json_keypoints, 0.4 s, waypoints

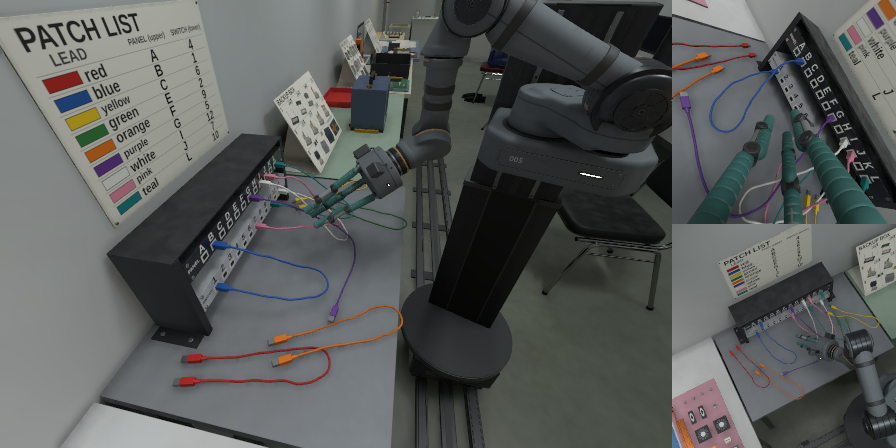R 413 -369 167, 64 -60 -49, 35 -34 87, 30. Base. Camera 843 -49 576, -66 -41 -63, -52 86 -1
{"arm": {"points": [336.1, -297.2, 225.0, 403.9, -360.4, 144.8, 421.4, -377.4, 188.7]}, "base": [0.0, 0.0, 0.000]}

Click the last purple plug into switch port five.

{"arm": {"points": [332.1, -299.4, 188.6, 421.3, -327.4, 109.3, 443.9, -335.3, 153.5]}}
